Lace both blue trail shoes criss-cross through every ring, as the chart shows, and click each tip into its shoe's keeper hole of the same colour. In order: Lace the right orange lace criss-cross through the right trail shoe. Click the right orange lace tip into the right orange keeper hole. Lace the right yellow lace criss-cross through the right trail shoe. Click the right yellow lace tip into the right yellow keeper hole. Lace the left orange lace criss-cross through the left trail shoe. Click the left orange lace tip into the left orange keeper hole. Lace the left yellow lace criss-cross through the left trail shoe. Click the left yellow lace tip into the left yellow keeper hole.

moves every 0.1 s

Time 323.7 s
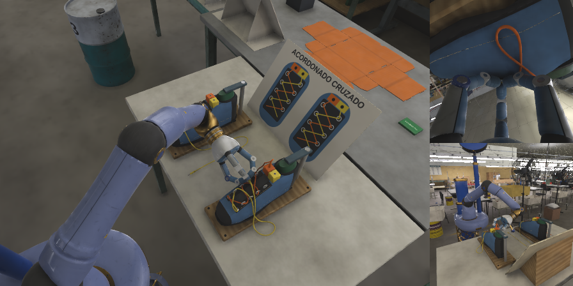C552 R529682360559531426560421515003t500489633i510506632m494504633e468618343

Rt500501500i499499500m500500499
Rt500503498i496498498m502498497
R500500500t500504498i495497497m503498497
Rt500504497i495497496m504497496
Rt500505497i494496496m505497496
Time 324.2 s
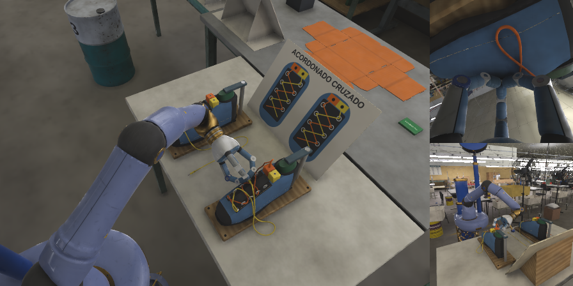C552 R529682360559531426560421515001t500490632i509505632m495503631e468618343

hold
hold
R497500505i494496495
R493499511m505497496
R489493516t500505497e487501510
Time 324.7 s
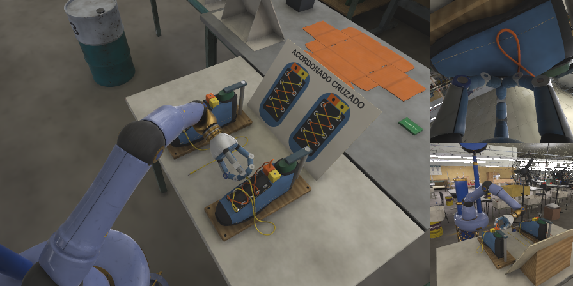C552 R527682363559531426560421514001t500491632i508506632m495503631e467619345

R487484518i493495495e483498510
R483475521500499501500e479494509
R482468522500498503500e478490506
R482459517500494510500
R484453511501489518500
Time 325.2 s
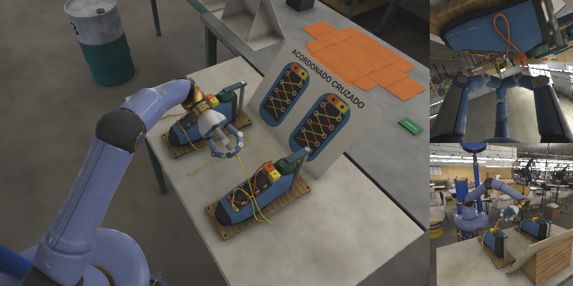C552 R519666373561538430566428518000t500491632i508506632m495503631e457613347

R487447504501484524500
R489444501500480527500
R489443499500476528500
R489443499501474526500
R488443499501472523500
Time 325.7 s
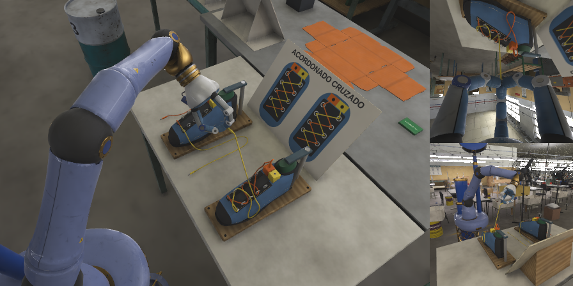C552 R512638375560567456579462549000t500491632i508506632m495503631e451592327

R489442499501470521500
R489443498502468518500
R489444498502467516500
R489445499502467513500
R491450500503469509500
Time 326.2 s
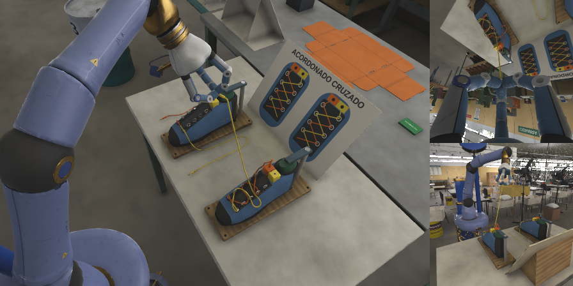C552 R506609375553584492546479586000t500491632i508506632m495503631e444582310

R493461499503476506500
R495473499502483503500
R498487500501491501500
R500496500
hold
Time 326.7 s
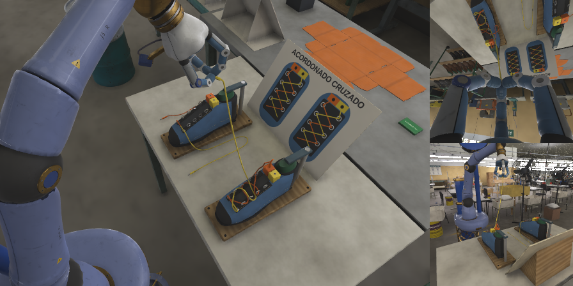C552 R504599375550586506528478593000t500491632i508506632m495503631e441580305

hold
hold
hold
hold
hold
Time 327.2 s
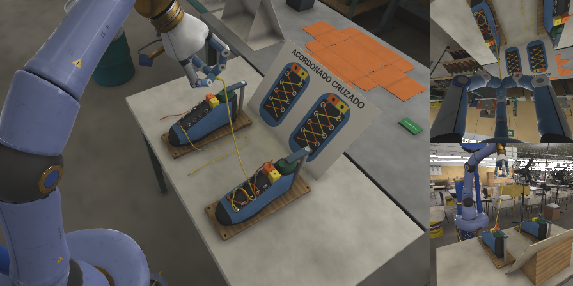C552 R504599376550586505528478593000t500491632i508506632m495503631e442580305

hold
hold
hold
R505512502500498502500
R510526504499497503500
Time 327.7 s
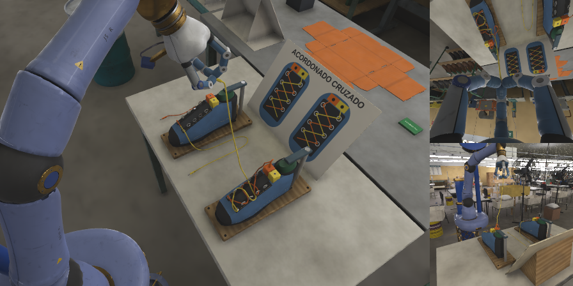C552 R505603376549587506527478594000t500491632i508506632m495503631e442580305

R517541506499496504500
R521552508499495505500e514503498
R524559509500494506500
R525561509500494506500
R524562510500493506500
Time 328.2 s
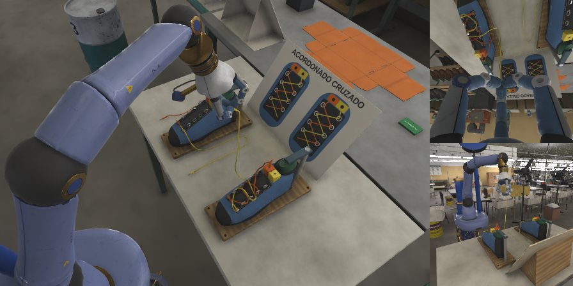C552 R517631381540591508520482596000t500491632i508506632m495503631e449582305

R524562510500493506500
R525562510500493506500
R524562509500494506500
R523563509501494506500
R518563507501493505500
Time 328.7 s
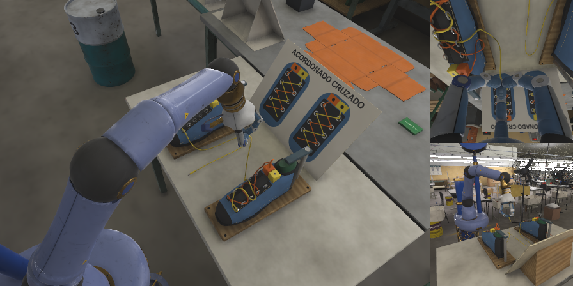C552 R528664386528595512511485598000t500491632i508506632m495503631e464591311

R508562503501494504500
R496560499501496503500e517513501
R483555495
R474550492500499501500
R469547490
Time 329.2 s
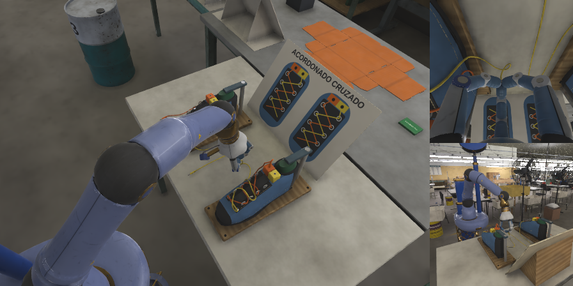C552 R522693384524596513506485599000t500491632i508505632m495503631e471596313

R468544489
R471534488
R475523489
R478515490
R480511489t500504498i496496497m504498498
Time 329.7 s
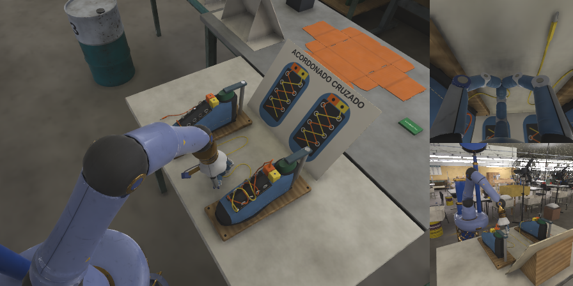C552 R508708379524596514506485599000t500491632i508505632m495503631e467594315

R481508489
R484506490
R490504494i495497496
R496502498
hold
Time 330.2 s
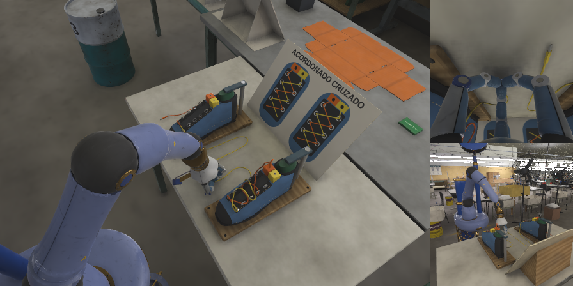C552 R503710375524596513506485599000t500491633i509505633m495503631e463592315

hold
hold
Rt500503498i496498497m503498498
Rt500501499i499499499m501499499
Rt500499500i501500500m499500500
Rt500498500i502501500m496502500
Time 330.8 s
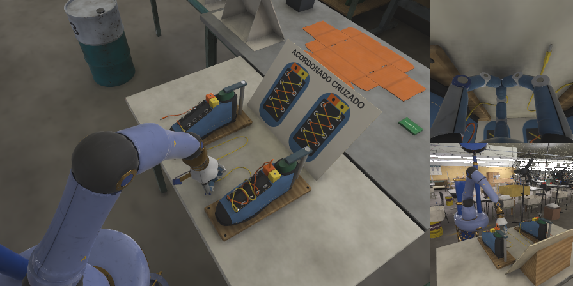C552 R503710375524596513506485599002t500490633i509505633m495503632e463592315

Rt500494500i505503500m492504501
Ri504502500m493504501
hold
hold
R500498500
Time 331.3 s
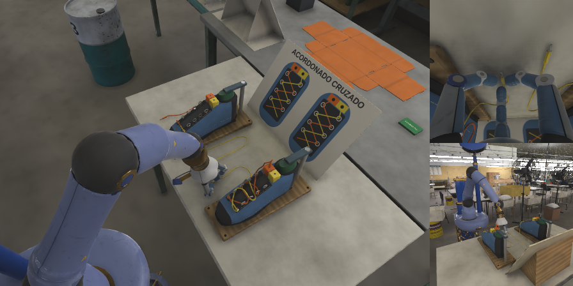C552 R503710375524596513506485599014t500485633i513507633m487507633e463592315

R500494500
R501489500500502501500
R503490500499507505500
R506494501498512510500
R509499502497518513500
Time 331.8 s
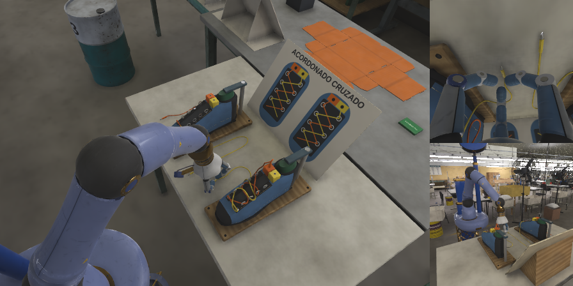C552 R504706376516598509520488597014t500485633i513507633m487508633e465592313

R510501503495521515500
R509502503495519513500
R507502501496514510500
R503500500498508505500
R501500500
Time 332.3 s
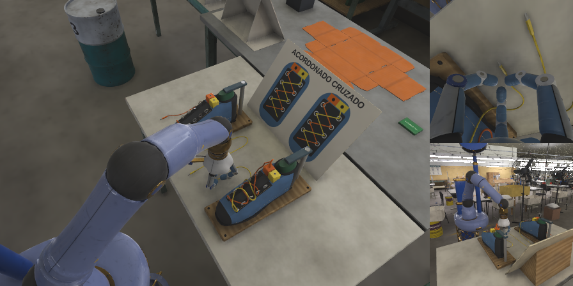C552 R507707376500600500545500589014t500485633i513507633m487508633e474600316

R500500500
hold
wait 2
R499505502499496500500
R498510505499493500500
R498513505500493500500
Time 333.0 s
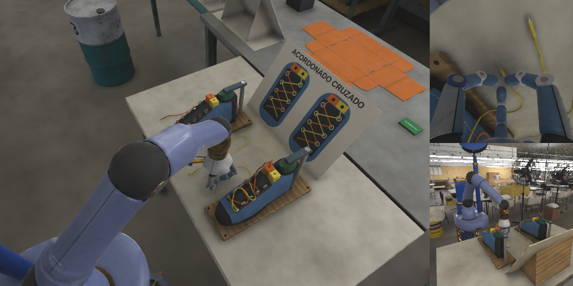C552 R507709377500600500541501591014t500485633i513507633m487508633e475601317

R498511503
R499507501500498500500
hold
R500500500
hold
hold
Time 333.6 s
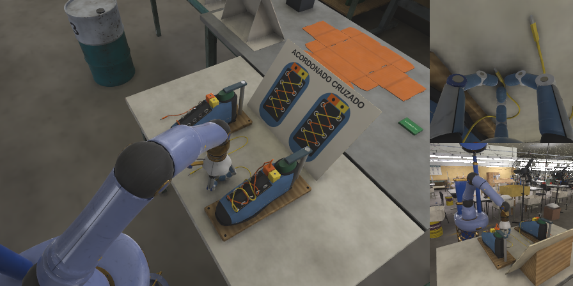C552 R506712378500600500537500593014t500485633i513507633m487508633e476603319

R500501500
R500503500
R500504500
R500503500
R500499500
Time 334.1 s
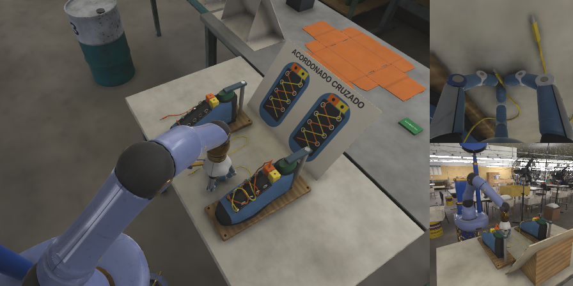C552 R506713378500600500537500593014t500485633i513507633m487507632e476603319

Rm499501501
hold
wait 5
R499501500t500503500i497499500m503498500
Rt500505500i495498500m505497500
Rt500505500
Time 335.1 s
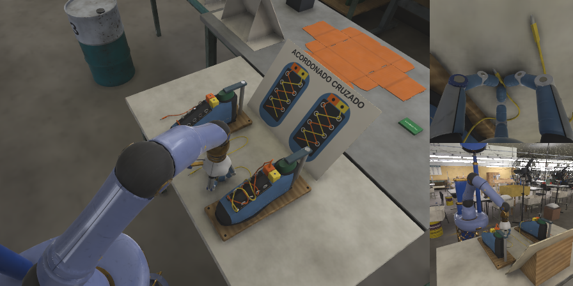C552 R506713378500600500537500593010t500487633i511506633m489507633e476603319

Rt500505500i495497500m505497500
Rt500500499i500499500m505497500
Rt500499500m505497500
Rm505497499
Rm505497499
